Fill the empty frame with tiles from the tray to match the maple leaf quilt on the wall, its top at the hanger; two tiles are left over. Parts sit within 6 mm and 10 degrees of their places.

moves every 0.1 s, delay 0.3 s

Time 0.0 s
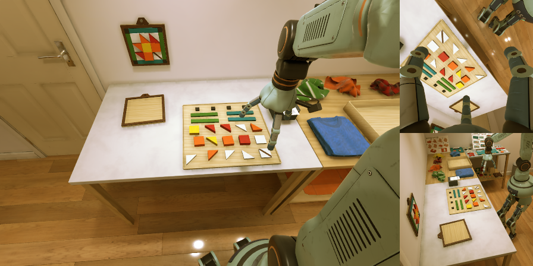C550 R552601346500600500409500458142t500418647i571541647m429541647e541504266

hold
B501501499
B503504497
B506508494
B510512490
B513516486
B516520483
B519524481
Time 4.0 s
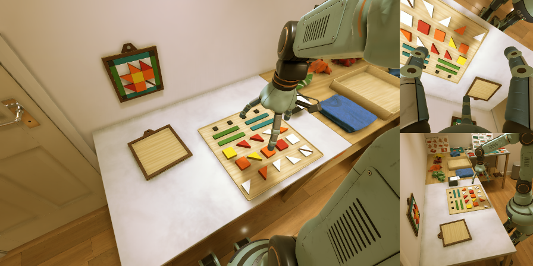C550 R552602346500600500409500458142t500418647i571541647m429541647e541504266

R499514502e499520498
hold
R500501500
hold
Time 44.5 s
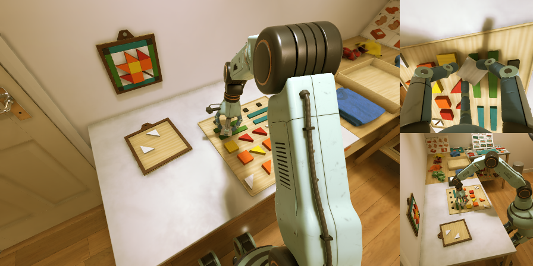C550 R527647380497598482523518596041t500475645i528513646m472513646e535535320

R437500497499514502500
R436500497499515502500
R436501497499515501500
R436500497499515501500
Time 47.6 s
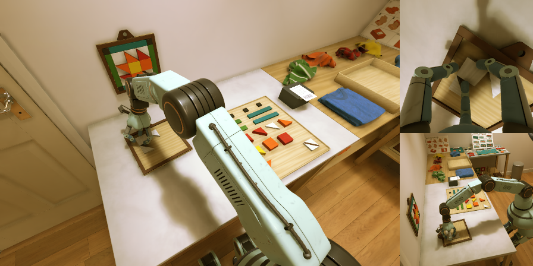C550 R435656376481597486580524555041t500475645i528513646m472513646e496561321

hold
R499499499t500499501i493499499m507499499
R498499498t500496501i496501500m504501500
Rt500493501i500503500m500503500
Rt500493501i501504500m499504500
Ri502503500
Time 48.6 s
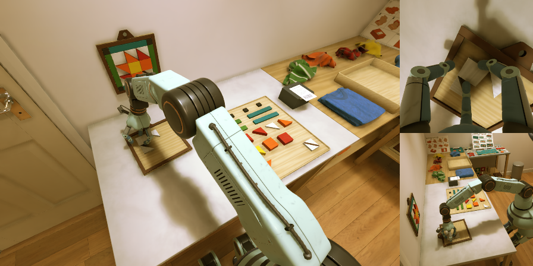C550 R434656376480597487580524555050t500467646i529516646m472516646e496561321

R498488499509500488500
R498492498510500486500
R499496499507500490500
hold
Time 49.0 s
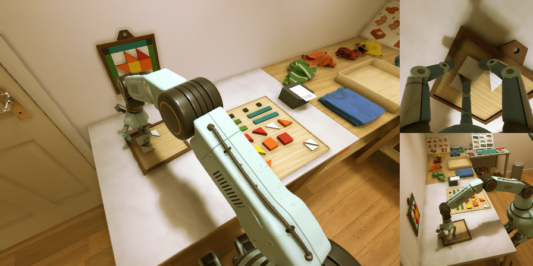C550 R434652376488599492582514556051t500467646i529517646m471517646e495559319

hold
hold
hold
hold
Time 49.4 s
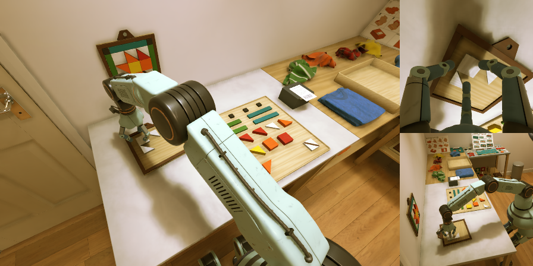C550 R434651376500600500583500556051t500467646i529517646m471517646e491559316

R500501499
hold
hold
hold
Rt500497501i502501501m497501501
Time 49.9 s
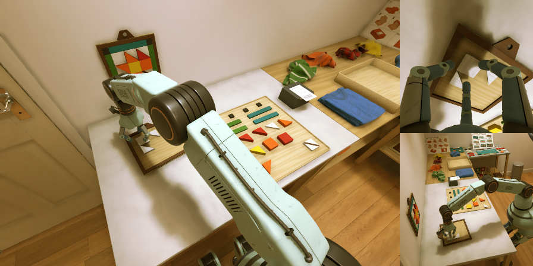C550 R434651375500600500583500556051t500467646i529517646m471517646e491559316

Rt500486504i512507504m487507504
Rt500468504i526515504m473516504
Rt500463501i532518501m465520500
Rt500467497i530517497m470517497
Rt500481496i519511496m481511496
Rt500490497
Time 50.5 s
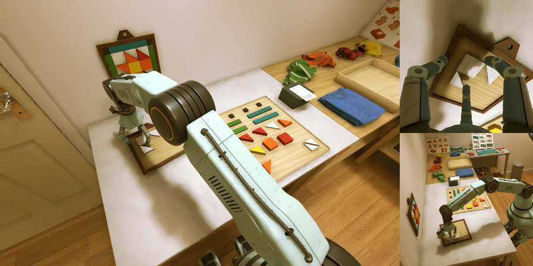C550 R434651375500600500583500556092t500445651i546527651m454527651e491559316

Ri504502498
hold
hold
R510492501500499500500t500513500i490494500m510494500
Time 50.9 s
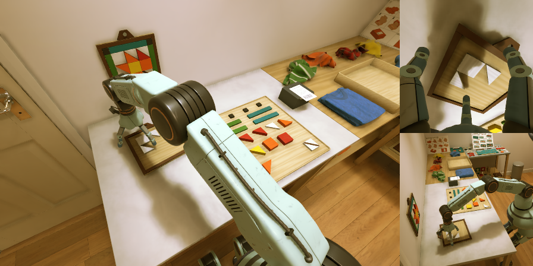C550 R434651375500600500583500556142t500419647i570540647m429541647e491559316

R523485503500497500500
R542488506500494500500t500511500i490495500m508495499
R558496509500492500500t500507500i491495500m507496499
R566500510500491500500t500506500i491495500m509495500
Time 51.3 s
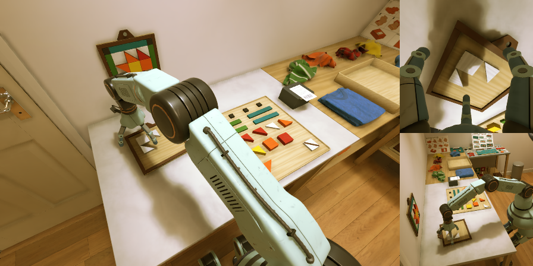C550 R437649376500600500582500557135t500425647i565538647m434538648e492558315

R566500510500491499500i491495500m509495500
R566500510500491499500t500505500i491495500m510495500
R565500510500491499500t500506500i491495500m509495500
R567500510500491499500t500508500i491494500m509495500
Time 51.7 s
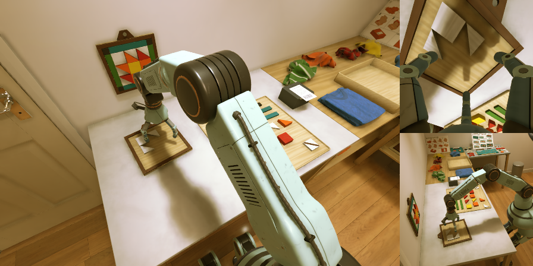C550 R462647379499600500574500567111t500435647i554531647m445532647e504544315

R566500510499491499500t500508499i490494499m510494499
R567500510500491499500t500508500i490494496m510494497
R565500510500491499500t500508500i490494491m510494493
R566499510500491500500t500508500i488493487m511493488
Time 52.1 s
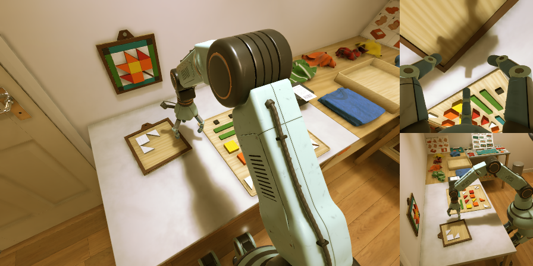C550 R491647383500600500564500577090t500443647i544525647m456526647e518536316

R567500510500491499500t500511495i490494490m510494489
R566500510500492499500t500512491i491495494m509494492
R566500511500491499500t500512489i498499498m503498497
R567500511500491499500t500513490i496498499m503498499
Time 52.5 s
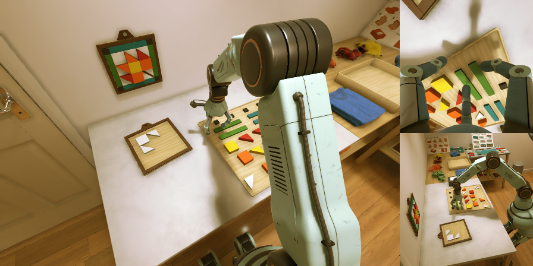C550 R520647387499600500553500585061t500453647i529517636m470517638e530533317

R567501510500491499500m503498500
R567501510500491499500t500507497
R565500510500491499500t500499502i498499499m502499499
R566501510500491499500t500496503i495497498m505498498
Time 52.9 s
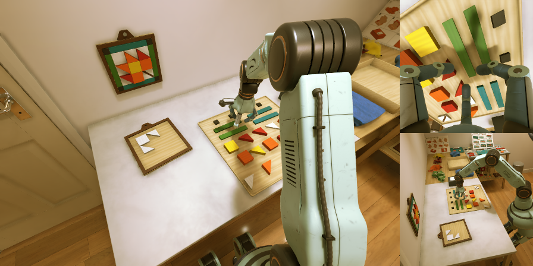C550 R549647391500600500542500591041t500470634i524514633m475514633e542533320

R562504510501492500500t500498499i500500501m501500500
R543513507501494500500t500505498i501500501
R523520504500497499500t500505498i502501501
R508515502
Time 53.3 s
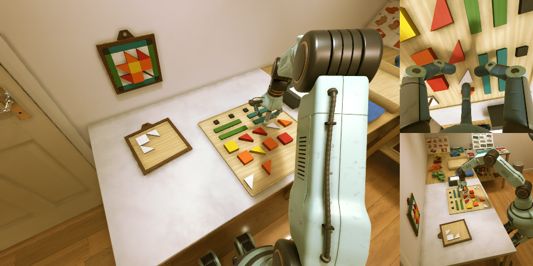C550 R578647395499600500529500596035t500470635i520511632m479512632e555538324

hold
R500500499
hold
R500502500
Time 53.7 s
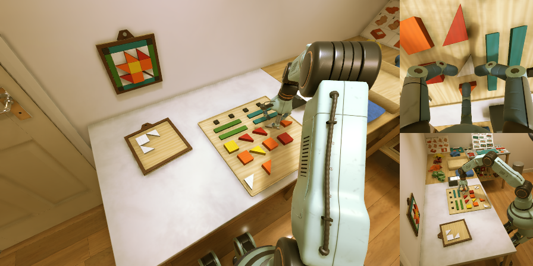C550 R587653397500600500525501597033t500475633i521512633m479512632e562544327

R500507501
R500513501
R500516502
R501515502
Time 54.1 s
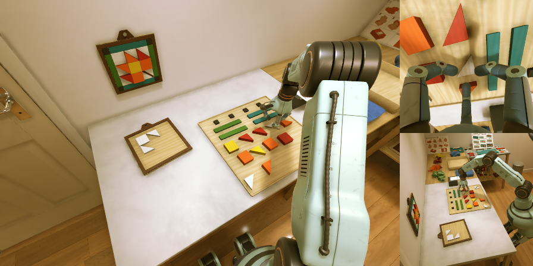C550 R587654397500600500525500597033t500475633i521512633m479512632e562544327

R503509503
R505505504
R504503503
R502504501
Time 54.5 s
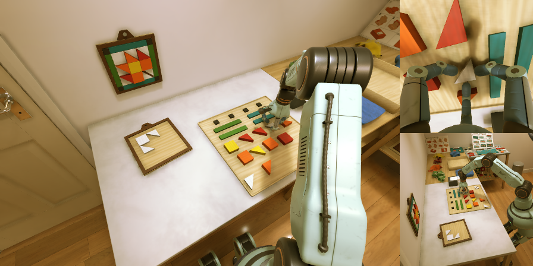C550 R587660397500600500525500597033t500475633i521512633m479512632e563548329

hold
hold
R500500500
hold
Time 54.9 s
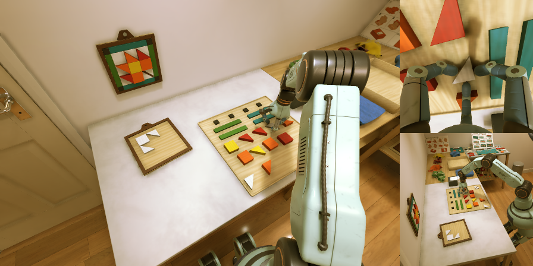C550 R589662398500600500525500597033t500475633i521512633m479512632e564550331

hold
hold
hold
R500500501
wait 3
Rt500505500i496498500m504498500
R501500499
Ri496498500m504498500
Rt500504500i496497500m504497500
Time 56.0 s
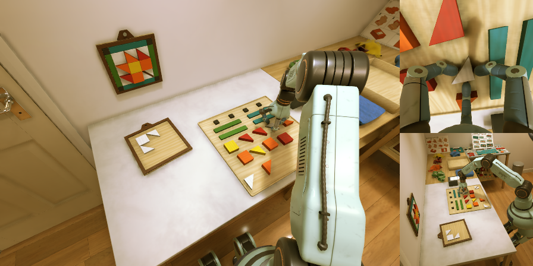C550 R589662399500600500525500597033t500475633i521512633m479512632e564550331

Ri496497500m504497500
Rt500499499i498499499m502499499
Rt500502497i494497496m505497496
Rt500505496i491495493m509495493
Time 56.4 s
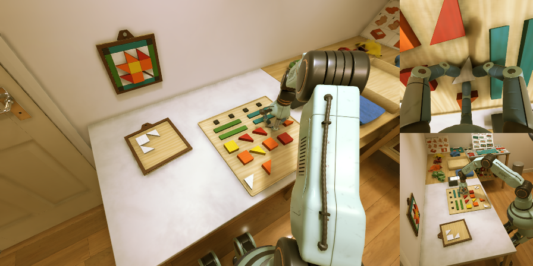C550 R589662398500600500525500597025t500480633i518510633m482510633e564550331

R500499500
R500494500i491495494
R499484500
R496475498500497499500
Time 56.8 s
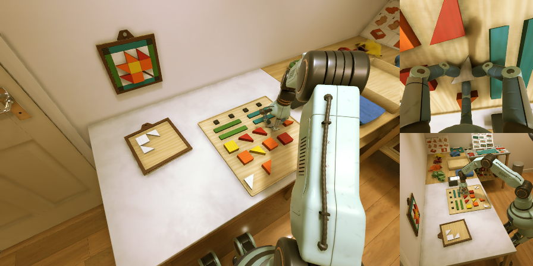C550 R589662398500600500525500597024t500479632i517510633m483510633e564550331

R480474493500486499500
R460480486500474500500
R446489482500465500500
R439497480500460500500
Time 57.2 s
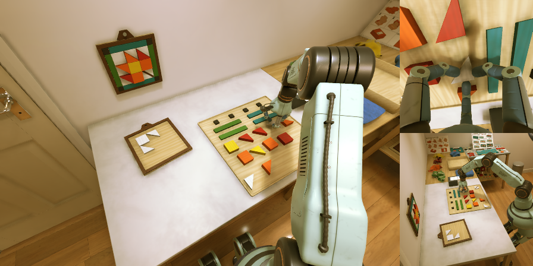C550 R588655398501600500523500597024t500479632i517510633m483510633e563546328

R435500479499457500500
R436500478499457500500
R436500478499458500500
R436500478499458500500
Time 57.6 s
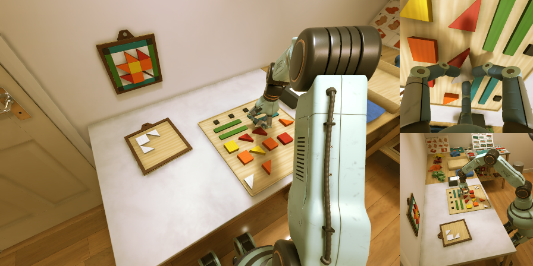C550 R567650391501600501475499597024t500479632i517510633m483510633e551536322

R435500478499457500500
R437500478499458501500
R436500479499458501500
R435500478500457500500
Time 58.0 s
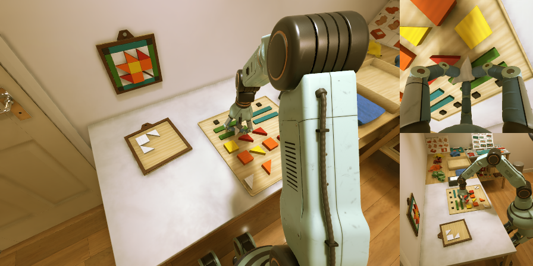C550 R538650382502600500421501562024t500479632i517510633m483510633e538530316

R435500478500457500500
R436500478499457501500
R436500478499458501500
R437500479499458500500
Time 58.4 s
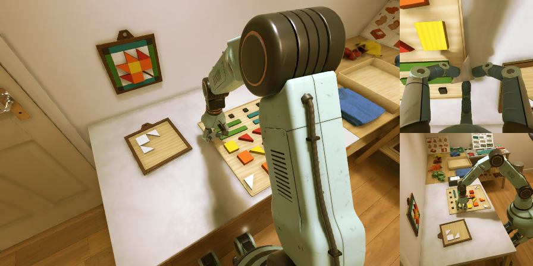C550 R511650373502600501400502502024t500479632i517510633m483510633e527528311

R436500478499457500500
R436500479499458501500
R436502479500458501500
R440506480500461501500
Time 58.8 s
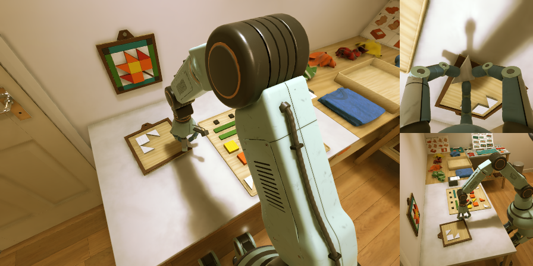C550 R486650365502600501415502448024t500479632i517510633m483510633e515529307

R459514486499473501500
R478521492499485500500
R493516498i491494493m508494494
R499506500500499501500
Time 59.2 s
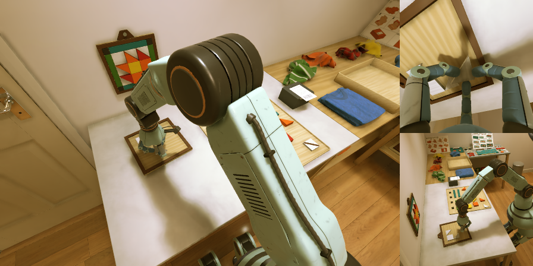C550 R455651355502600501468501405024t500479632i517510633m483510633e503535305

R501501500
hold
hold
R499502499502500501500
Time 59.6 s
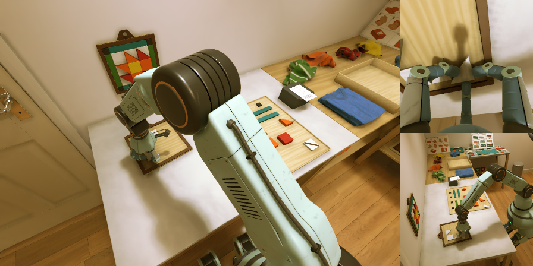C550 R450657353502600500482500402024t500479633i517509633m483509632e498540306

R499504497503500501500
R499507498
R500509500
R500507501
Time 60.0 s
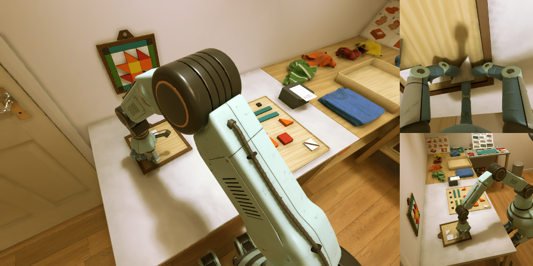C550 R449658353501600501482501402024t500478633i517509632m483509632e498539306

R501502501
Ri492494494
R500501501
hold
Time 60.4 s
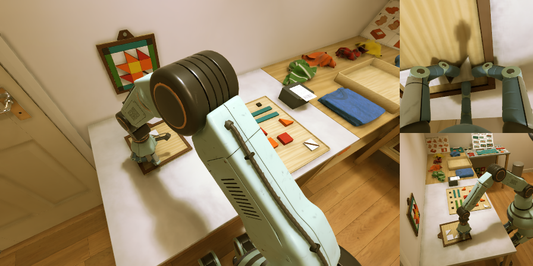C550 R449660352501600503482503402024t500479632i517509632m483509632e497540306

hold
Rt500505498i494495496m506496496
Rt500502499i498498499m502498499
Rt500499500i501501500m499501500
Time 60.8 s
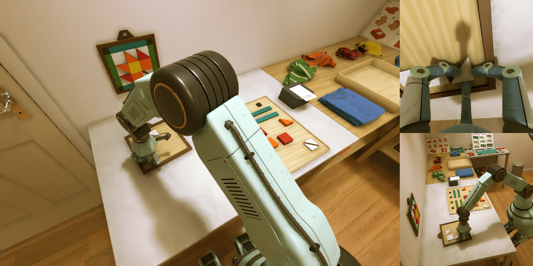C550 R449660353501600503482503402024t500479632i517509632m483509632e497540306

Rt500496500i503502500m497502500
hold
Rt500498500i503502500m497502500
hold
hold
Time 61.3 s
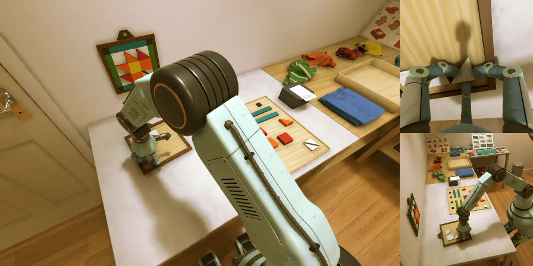C550 R449661353501600503482503402028t500476632i518510632m482510632e497540306

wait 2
R500487500t500492502i510506505m490506505
R502475500500501500500t500487509i516509513m484509513
R509469497500505500500t500481514
R519471495500511500500t500486511i511507509m489507509
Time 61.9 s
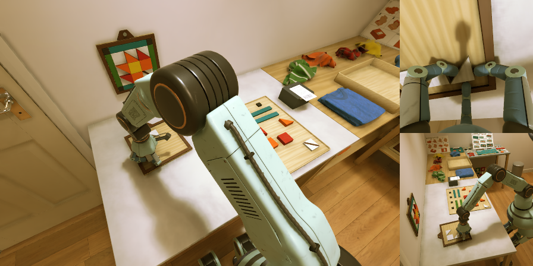C550 R449660352501600503482503402032t500475632i521512633m479512633e497540306

R538481492500520500500i506503503
R555493489501529499500m497502501
R562499487501532499500t500499500
R563500486501533499500
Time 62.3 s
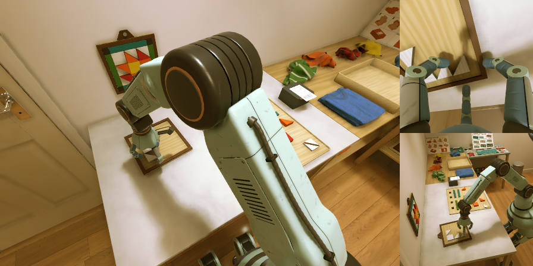C550 R455648351500600503470503405072t500456646i538522646m462522646e503532302

R564500486501534498500t500499500
R563500486501534498500
R562501486501533499500
R563501486502533499500
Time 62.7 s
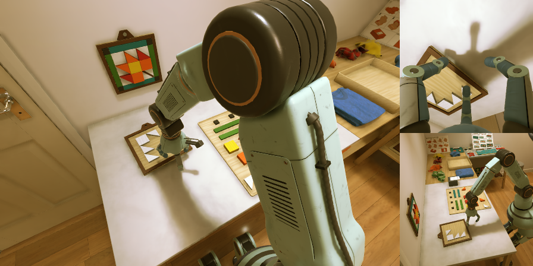C550 R482647345503600504429505430075t500455647i540523646m460523646e516521297

R563500487502534499500
R562500487502533499500
R562500487502533498500
R564500486503534498500
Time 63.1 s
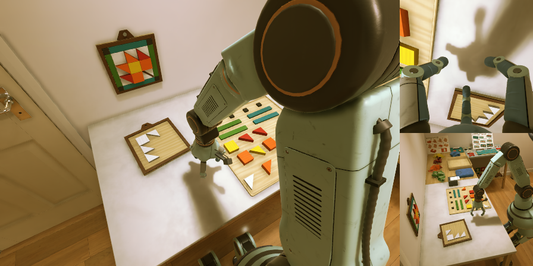C550 R510647339505600505404506474076t500454647i540523646m460523646e528514290

R563501487503533499500
R558503488503530499500
R543509491503523498500
R527515495502514498500
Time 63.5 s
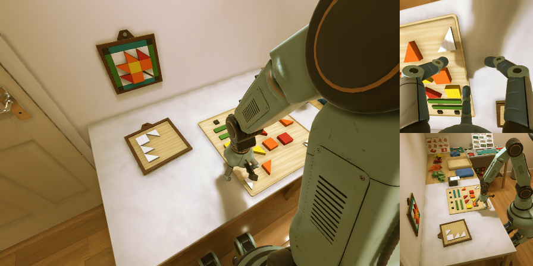C550 R537647332508600506403507523076t500454647i540523646m460523646e537510285

R513512499500506499500
hold
hold
hold
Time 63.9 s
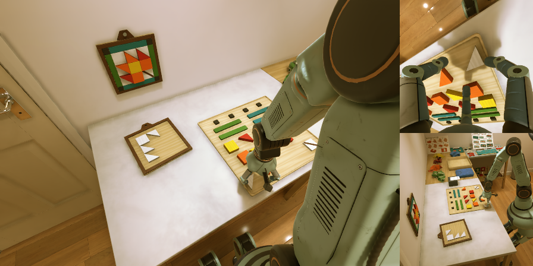C550 R553651329510599506414506551076t500454647i540523646m460523646e541510286

R499501502
R499503504501500500500
R499509504
R500513502
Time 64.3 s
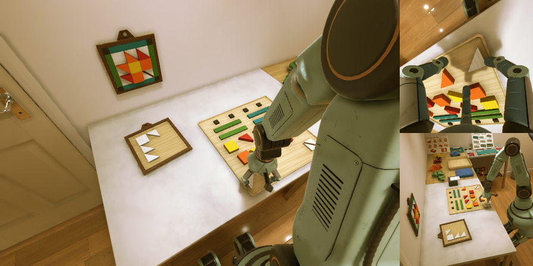C550 R553652329511599506414506551076t500454647i540523646m460523646e541511288

R500509500
hold
hold
hold
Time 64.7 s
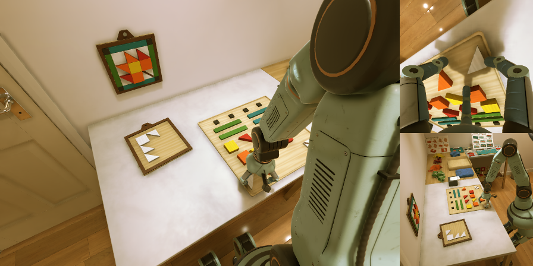C550 R553656330511599506414506551076t500454647i540523646m460523646e541513292

R505500504
R509499506
R506497503
R500495499
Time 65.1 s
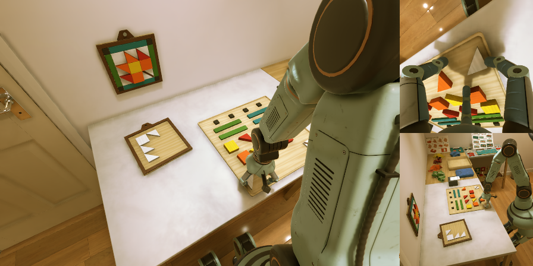C550 R553656330511599506414506551076t500454647i540523646m460523646e541513292

hold
hold
R499500500
hold
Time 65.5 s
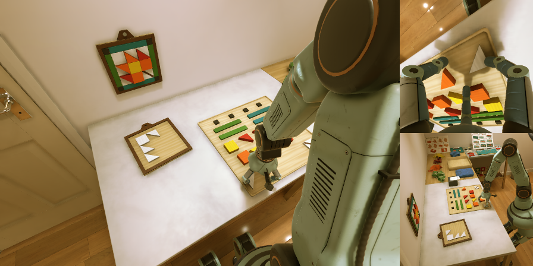C550 R555654331511599507414506551076t500454647i540523646m460523646e542513292

hold
R500486499500503499500
R500475497500508498500
R499481492501517494500
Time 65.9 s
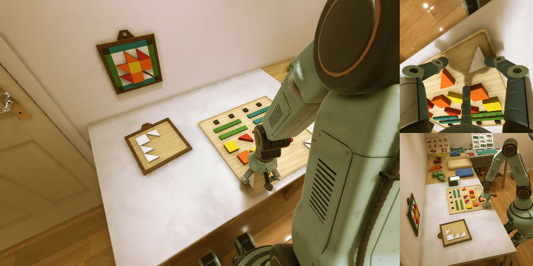C550 R554654331511599506414506551076t500454647i540523646m460523646e542513291

R499493490502525491500
R499501490502527490500
R499507491503523492500
R499508494503516494500
